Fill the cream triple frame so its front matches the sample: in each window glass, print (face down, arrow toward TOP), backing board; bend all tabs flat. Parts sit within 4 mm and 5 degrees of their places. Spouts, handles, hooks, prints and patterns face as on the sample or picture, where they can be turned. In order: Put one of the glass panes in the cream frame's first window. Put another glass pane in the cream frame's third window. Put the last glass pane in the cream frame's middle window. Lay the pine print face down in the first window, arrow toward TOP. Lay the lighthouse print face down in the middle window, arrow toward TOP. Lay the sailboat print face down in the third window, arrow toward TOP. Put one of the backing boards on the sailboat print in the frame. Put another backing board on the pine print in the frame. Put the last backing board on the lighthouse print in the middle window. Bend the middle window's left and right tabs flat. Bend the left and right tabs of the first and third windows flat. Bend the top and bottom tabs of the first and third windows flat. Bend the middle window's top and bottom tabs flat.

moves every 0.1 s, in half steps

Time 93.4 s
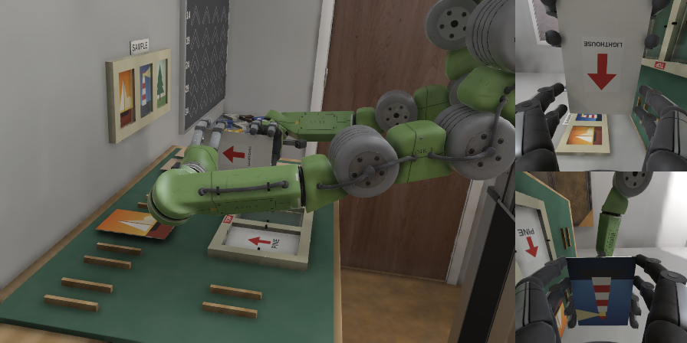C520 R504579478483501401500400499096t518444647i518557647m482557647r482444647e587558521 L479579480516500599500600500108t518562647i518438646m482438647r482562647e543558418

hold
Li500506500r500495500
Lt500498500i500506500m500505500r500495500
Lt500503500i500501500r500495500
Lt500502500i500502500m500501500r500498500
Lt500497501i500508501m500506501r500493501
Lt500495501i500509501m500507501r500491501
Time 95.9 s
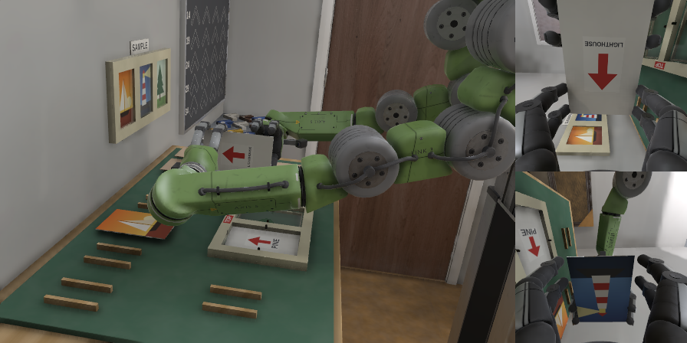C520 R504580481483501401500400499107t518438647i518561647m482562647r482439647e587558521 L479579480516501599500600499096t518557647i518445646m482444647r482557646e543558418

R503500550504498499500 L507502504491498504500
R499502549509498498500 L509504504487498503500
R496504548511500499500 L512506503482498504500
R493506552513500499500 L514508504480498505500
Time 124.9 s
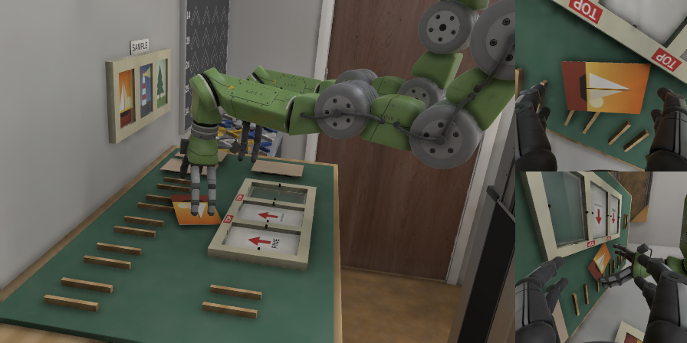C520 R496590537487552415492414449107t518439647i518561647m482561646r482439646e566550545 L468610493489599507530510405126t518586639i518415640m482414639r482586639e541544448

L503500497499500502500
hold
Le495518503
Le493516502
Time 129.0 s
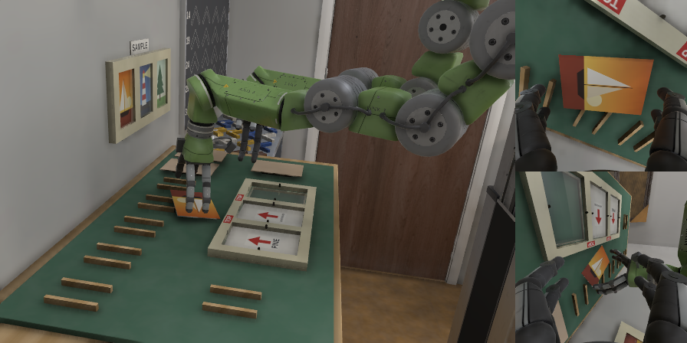C520 R496590537487552415492414449107t518439647i518561647m482561646r482439646e566549545 L464611498487599504530507405126t518586639i518415640m482414639r482586639e536542454

L478498490486500505500
L484500492489498503500
L489498493493498502500
hold
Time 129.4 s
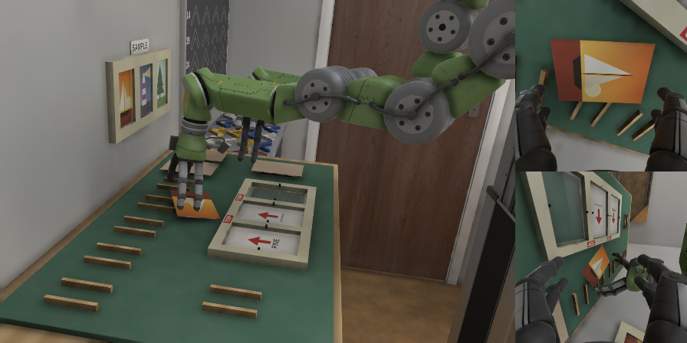C520 R495590537487552415492414449107t518439647i518561647m482561646r482439646e566549545 L459611497485599495531500405126t518586639i518415640m482414639r482586639e533539457

hold
hold
hold
hold
hold
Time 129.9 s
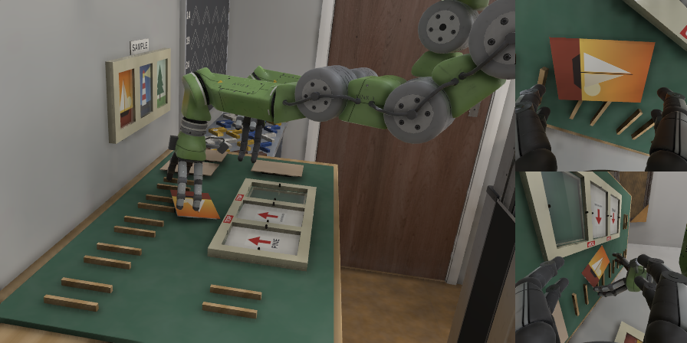C520 R496590537487552415492414449107t518439647i518561647m482561646r482439646e566549545 L459611497485599495531500405126t518586639i518415640m482414639r482586639e533539457

hold
L505502497500502500500
L507508498
L508516500500502500500
L506520500500502500500
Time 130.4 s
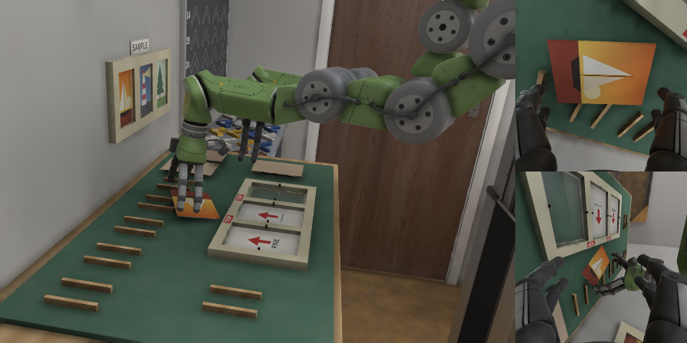C520 R496590537487552415492414449107t518439647i518561647m482561646r482439646e566549545 L460613497485599495529500404126t518586639i518415640m482414639r482586639e533540457

L505522497500502500500
L501520496
L501518496
L501512496
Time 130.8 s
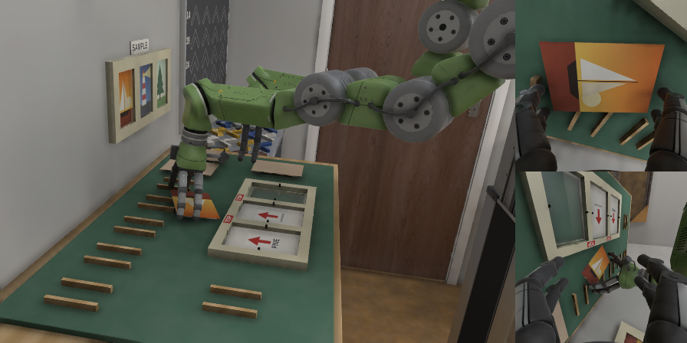C520 R496590537487552415492414449107t518439647i518561647m482561646r482439646e566549545 L460617497485599496528500404126t518586639i518413639m482414639r482586639e533541457

hold
hold
hold
Lt500497502i500504502m500502501r500497502
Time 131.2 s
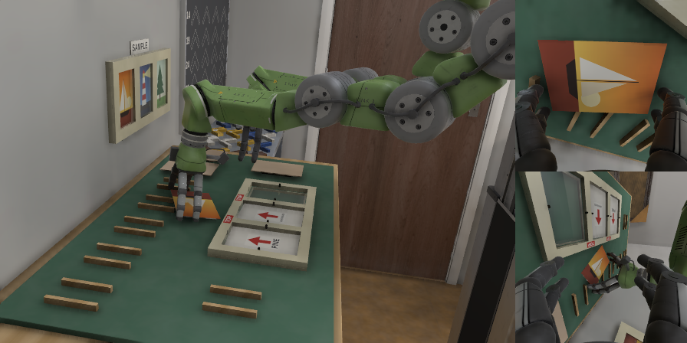C520 R496590537487552415492414449107t518439647i518561647m482561646r482439646e566549545 L460618497485599497528502404126t518586639i518412638m482414639r482586639e533542457

R501498498 L503506497t500494504i500506504m500504503r500495504
Lm500504503r500495504
Lt500496503m500504503r500494504
Lt500499500i500507504m500505503r500492504
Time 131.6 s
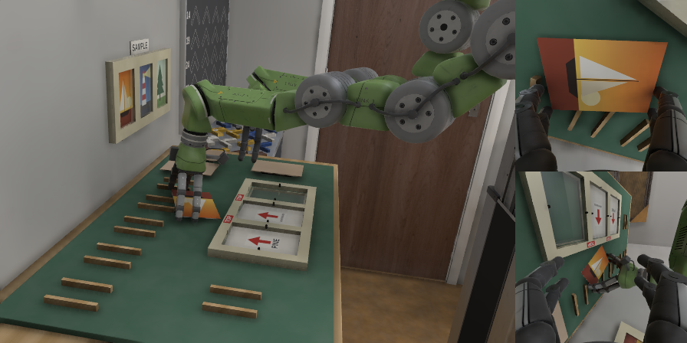C520 R496590537487552415492414449107t518439647i518561647m482561646r482439646e566549545 L459617497485599498528502404126t518581643i518413639m482417642r482581643e533542457

Lt500502498i500508504m500501500r500491503
Lt500502498r500497501
hold
Li500503502m500501501
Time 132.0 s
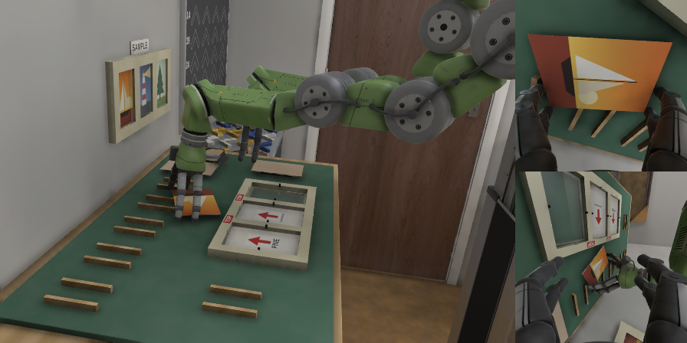C520 R496590537487552415492414449107t518439647i518561647m482561646r482439646e566549545 L459617497485599498528502404126t518583641i518414639m482418642r482577645e533542457

Lt500497502i500508504m500506503r500494502
Lt500496502i500509504m500508503r500493502
Lt500496502i500510505m500507503r500493503
Lt500497502i500511506m500506503r500493503
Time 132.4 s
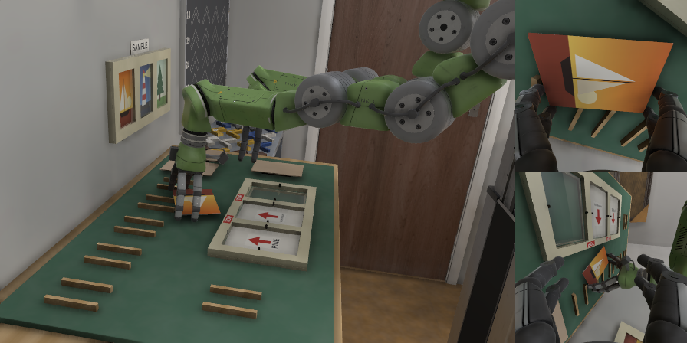C520 R496590537487552415492414449107t518439647i518561647m482561646r482439646e566549545 L459617497485599498528502404126t518579643i518414639m482422644r482575645e533542457

hold
Li500511505
Lt500499500
hold
L506502493
L506494493
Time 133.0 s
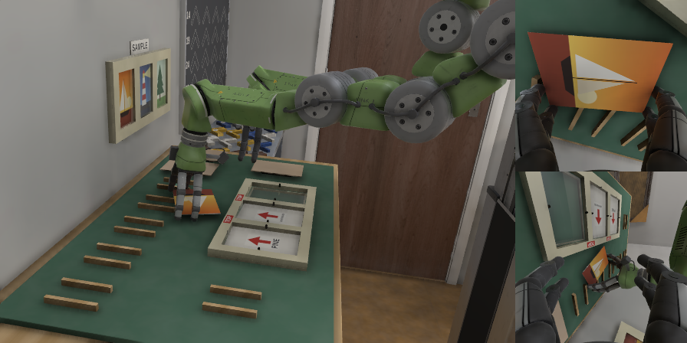C520 R496590537487552415492414449107t518439647i518561647m482561646r482439646e566549545 L459617497484599497528502404126t518577644i518414640m482424645r482574646e533542457

L505480495m500503501
L505468495t500497502i500511506m500506503r500492503
L505468497t500496502i500507504m500505502r500494502
L505476497t500494503i500507504m500506503r500493501
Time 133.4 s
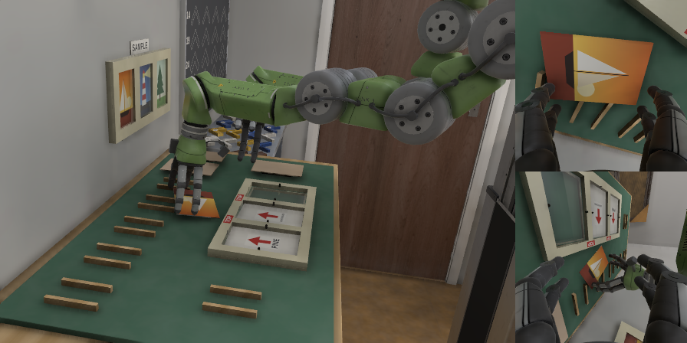C520 R495590537487552415492414449107t518439647i518561647m482561646r482439646e566549545 L460612497485599496529500404126t518574646i518426646m482429647r482567649e533540457

Lt500500501i500504501m500500499r500504498
Lt500496501i500504500m500502499r500502498
Lt500496500i500503499r500501498
L501498498i500503499m500503499
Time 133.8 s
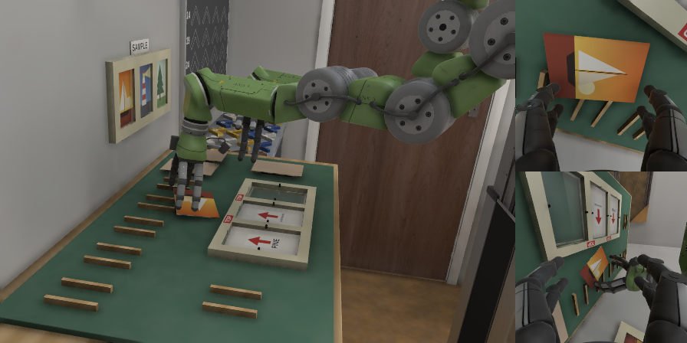C520 R495590537487552415492414449107t518439647i518561647m482561646r482439646e566549545 L460611497485599495529500404121t518569647i518432647m482432647r482566647e533539457

Lt500496499i500504499m500504499r500497499
Lt500496500i500504500m500504500r500497500
Lt500496500i500505500m500505500r500496500
Lt500497500i500505500m500505500r500496500
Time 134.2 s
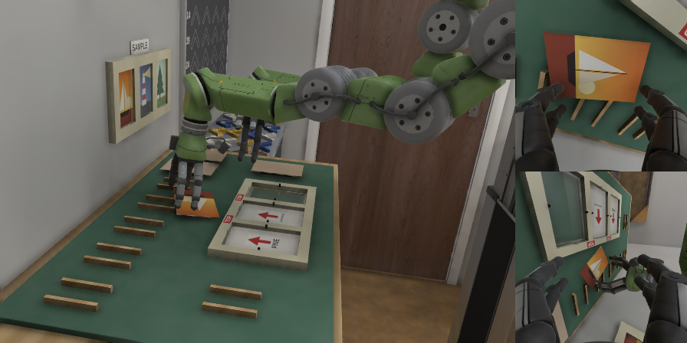C520 R496590537487552415492414449107t518439647i518561647m482561646r482439646e566549545 L460611497485599495529500404110t518564647i518438647m482438647r482562647e533539457

Lt500497500i500505500m500505500r500496500
Lt500497500i500505500m500505500r500496500
Lt500497500i500505500m500505500r500496500
Lt500497500i500505500m500505500r500496500
Lt500496500i500505500m500505500r500496500
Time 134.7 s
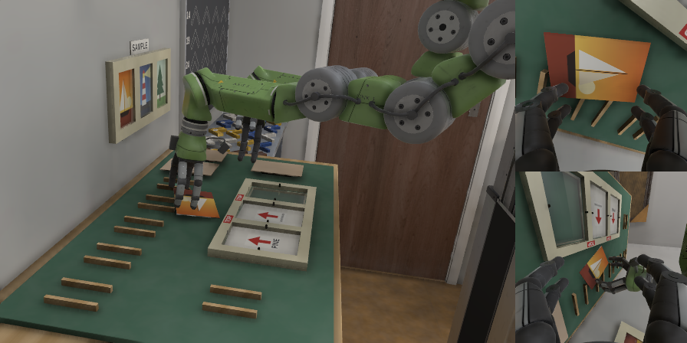C520 R495590537487552415492414449107t518439647i518561647m482561646r482439646e566549545 L460611497485599495529500404098t518559647i518445646m482445647r482556647e533539457

Lt500496500i500506500m500505500r500496500
Lt500496500i500506500m500505500r500496500
Lt500496500i500505500m500505500r500496500
Lt500496500i500505500m500505500r500496500
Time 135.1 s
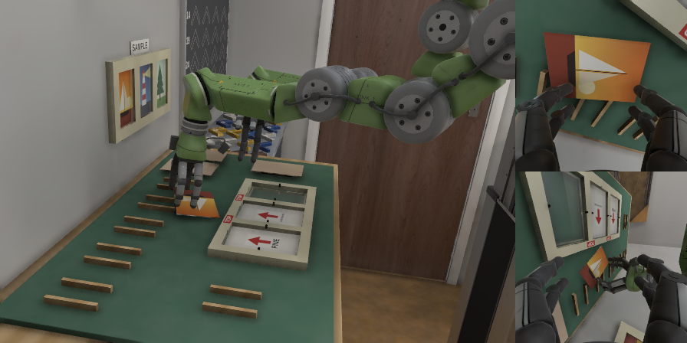C520 R496590537487552415492414449107t518439647i518561647m482561646r482439646e566549545 L460611497485599495529500404087t518554647i518451646m482451646r482552647e533539457

Lt500496500i500506500m500505500r500495500
Lt500496500i500505500m500505500r500495500
Lt500496500i500505500m500505500r500495500
Lt500496500i500505500m500505500r500495500
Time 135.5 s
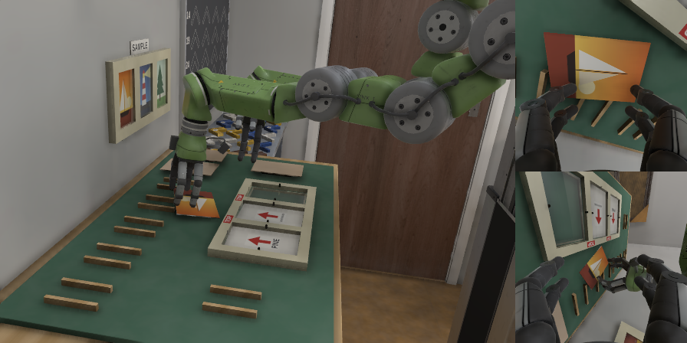C520 R495590537487552415492414449107t518439647i518561647m482561646r482439646e566549545 L460611497485599495529500404077t518550647i518457646m482456646r482547647e533539457

Lt500496500i500505500m500505500r500495500
Lt500496500i500505500m500505500r500495500
Lt500496500i500505500m500505500r500495500
Lt500496500i500505500m500505500r500495500
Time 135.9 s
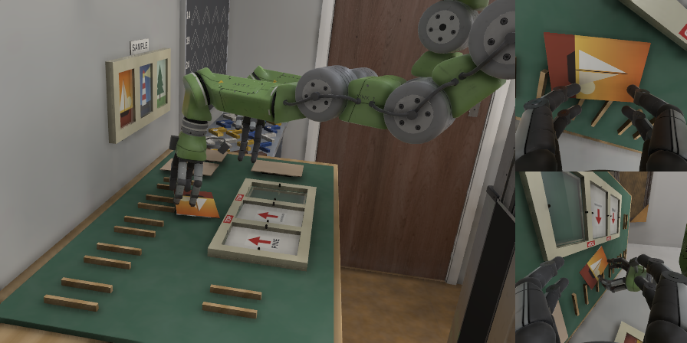C520 R495590537487552415492414449107t518439647i518561647m482561646r482439646e566549545 L460611497485599495529500404065t518544647i518463646m482462646r482541647e533539457

Lt500495500i500505500m500505500r500495500
Lt500495500i500505500m500505500r500495500
Lt500495500i500505500m500505500r500495500
Lt500495500i500505500m500505500r500495500
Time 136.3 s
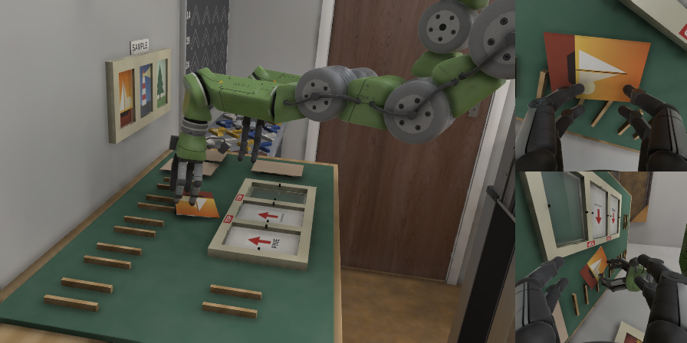C520 R495590537487552415492414449107t518439647i518561647m482561646r482439646e566549545 L460611497485599495529500404054t518539647i518468646m482468647r482535647e533539457

Lt500495500i500505500m500505500r500495500
Lt500495500i500505500m500505500r500495500
Lt500495500i500505500m500505500r500495500
Lt500494500i500505500m500505500r500495500
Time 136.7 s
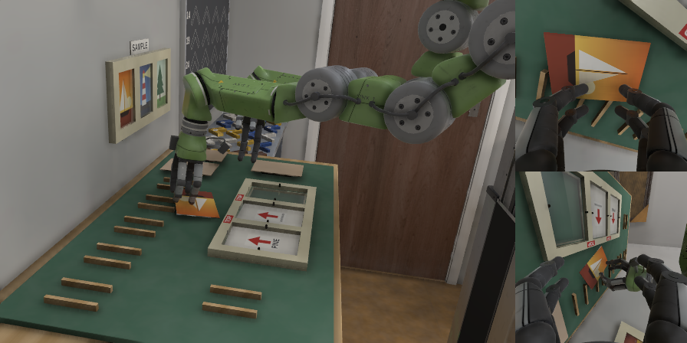C520 R495590537487552415492414449107t518439647i518561647m482561646r482439646e566549545 L460611497485599495529500404042t518532647i518474646m482474647r482529647e533539457

Lt500494500i500505500m500505500r500495500
Lt500494500i500505500m500505500r500494500
Lt500494500i500505500m500505500r500494500
Lt500494500i500505500m500505500r500494500
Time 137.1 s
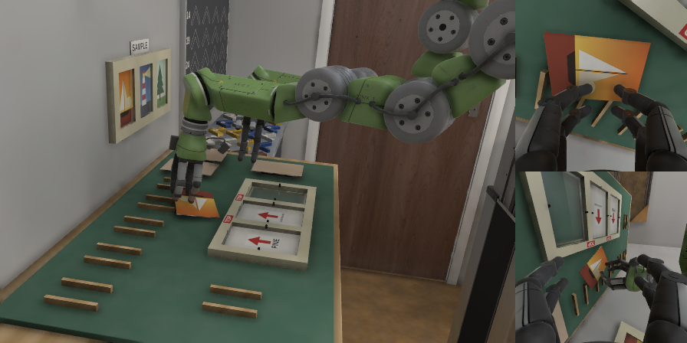C520 R495590537487552415492414449107t518439647i518561647m482561646r482439646e566549545 L460611497485599495529500404030t518526647i518479646m482479647r482524647e533539457

Lt500494500i500505500m500505500r500494500
Lt500494500i500505500m500505500r500494500
Lt500494500i500505500m500505500r500494500
Lt500494500i500505500m500505500r500494500
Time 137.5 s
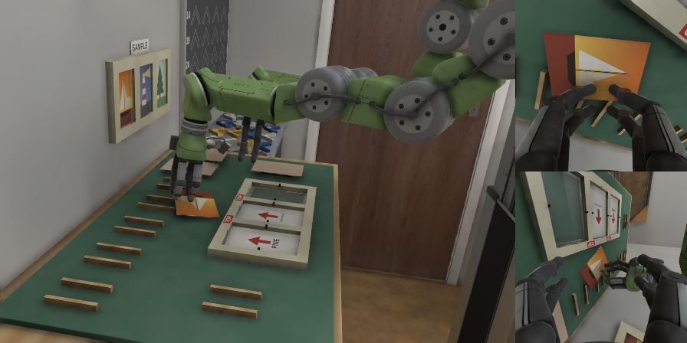C520 R495590537487552415492414449107t518439647i518561647m482561646r482439646e566549545 L460611497485599495529500404015t518517647i518486647m482485647r482516647e533539457

Lt500494500i500505500m500505500r500494500
Lt500494500i500505500m500505500r500494500
Lt500494500i500505500m500505500r500494500
Lt500494500i500505500m500505500r500494500
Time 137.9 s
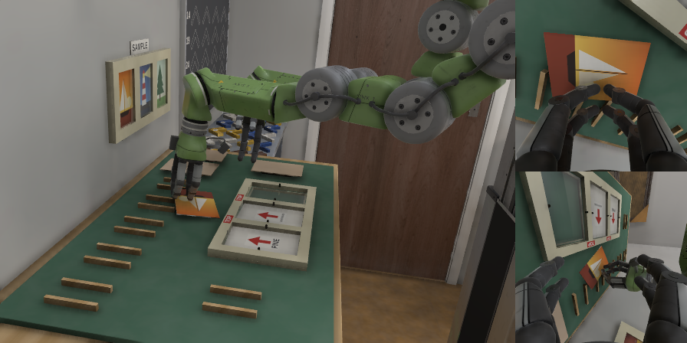C520 R495590537487552415492414449107t518439647i518561647m482561646r482439646e566549545 L460611497485599495529500404002t518509647i518492647m482491647r482509647e533539457

Lt500500501i500500501m500500501r500499501
Lt500514504i500483505m500483505r500517505
Lt500540506i500467506m500462506r500543505
Lt500557500i500445501m500445501r500551502
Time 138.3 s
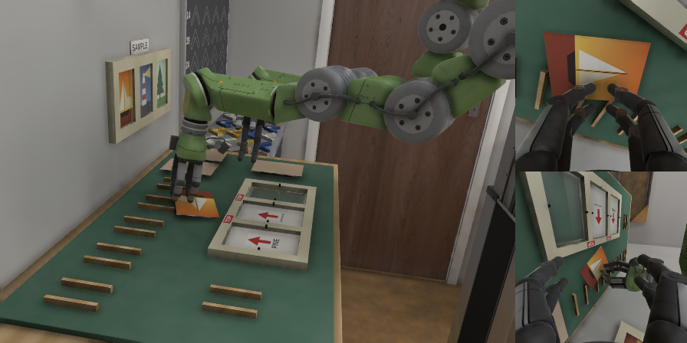C520 R495590537487552415492414449107t518439647i518561647m482561646r482439646e566549545 L460611497485599495529500404030t518524652i518478652m482476652r482524652e533539457

Lt500547496r500547496
Lt500526494i500465493m500468493r500531493
Lt500511496
Lt500506498
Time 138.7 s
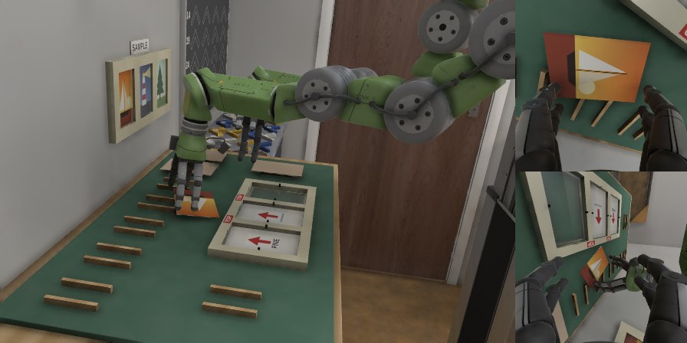C520 R495590537487552415492414449107t518439647i518561647m482561646r482439646e566549545 L460611497485599495529500404125t518571648i518430648m482430648r482571648e533539457

hold
hold
L503498497500502500500t500490500i500504500m500504500r500496500
L503498497500506500500t500487500i500510500m500510500r500490500e498506501
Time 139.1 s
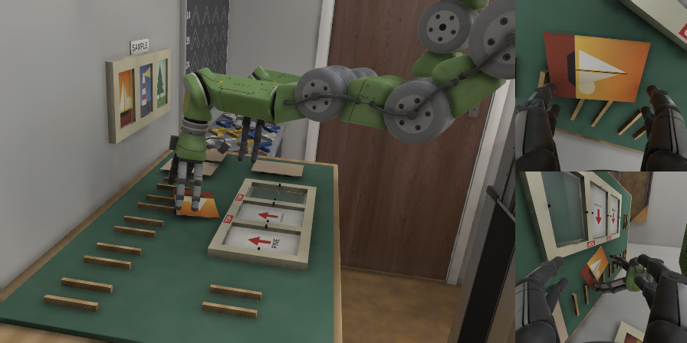C520 R495590537487552415492414449107t518439647i518561647m482561646r482439646e566549545 L460611497485599495528500404126t518572647i518428647m482428647r482572647e533539457

L504496499498512499500t500489500i500511500m500511500r500489500
L506496500498518499500t500495502i500511503m500511503r500489503
L506496500496526499500t500504500i500500499m500500499r500500499
L509498498494534498500t500501499i500501499m500501499r500499499
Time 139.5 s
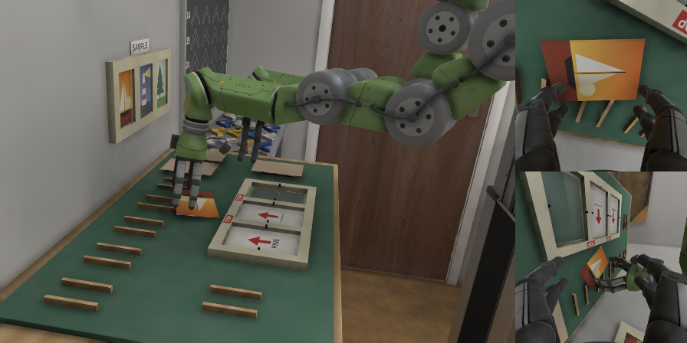C520 R495590537487552415492414449107t518439647i518561647m482561646r482439646e566549545 L460611497485599495515498401107t518563648i518440648m482440648r482561648e534540457

L508496500494538498500
L508496502496538499500t500497500i500502500m500502500r500498500
L508496500496538499500t500484501i500522501m500522501r500478501
L508496500494538498500t500498500i500499500m500499500r500501500
